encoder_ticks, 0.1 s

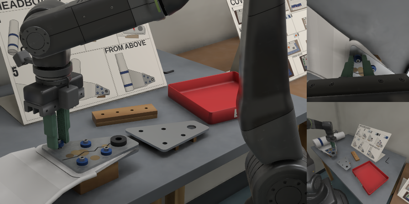R joints -60 18 91 0 71 -149, 323 325 74, 0 0 -100, 48 -88 0, 20. Torso joints 319. Base. Camera -519 575 530, 81 -44 -40, -47 -88 1
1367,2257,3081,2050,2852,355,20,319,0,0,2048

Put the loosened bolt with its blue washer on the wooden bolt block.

1368,2251,3074,2050,2867,165,0,319,0,0,2048
